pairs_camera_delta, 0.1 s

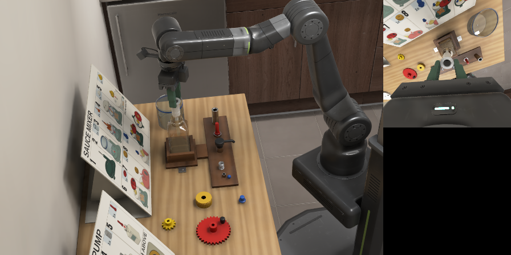R -49 -84 1695, 7 75 66, 27 -65 71, 34. Base. Camera 1278, -7 -75 -66

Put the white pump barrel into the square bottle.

position x=+1 y=+10 z=+8 grip=-3 | base forward=+0 left=+0 turn_left=+0.0
